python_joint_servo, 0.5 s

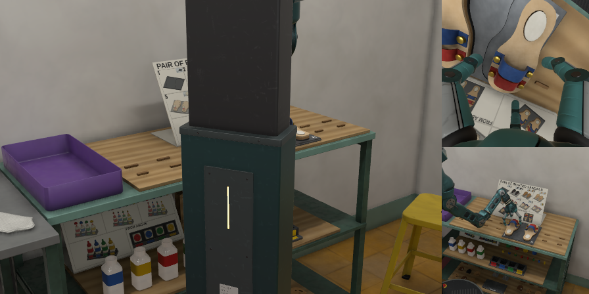R joints -38 35 91 -43 -103 -127, 515 237 80, 8 -4 -100, -83 56 -8, 121, tips 0 -71 152, 52 30 152, -66 38 153. Torso joints 585. Base. Camera -1228 -475 636, 86 40 -32, 42 -91 -1
arm.servo_j([-0.671, 0.611, 1.582, -0.758, -1.804, -2.208])
arm.gripper.move(0.121)
arm.move_thumb(0.000, -0.071, 0.152)
arm.move_index(0.052, 0.030, 0.152)
arm.move_middle(-0.066, 0.038, 0.153)
torso.move(0.585)
base.move(0.000, 0.000, 0.000)

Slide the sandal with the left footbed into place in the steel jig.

arm.servo_j([-0.639, 0.648, 1.530, -0.688, -1.846, -2.197])
arm.move_index(0.051, 0.029, 0.152)
arm.move_middle(-0.067, 0.038, 0.153)
